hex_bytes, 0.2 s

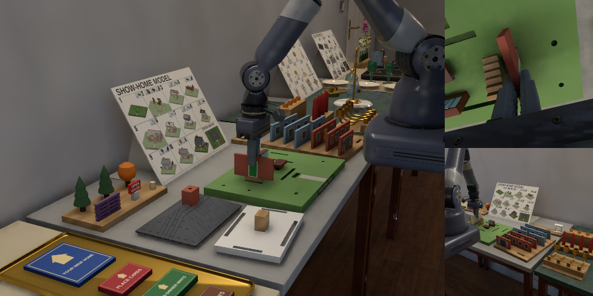R 76 426 1227, -1 100 0, -48 0 -88, 7. Base. Camera 509, 0 30 95, 100 1 0

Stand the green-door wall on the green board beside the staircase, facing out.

80580684280580581CFFF800800800
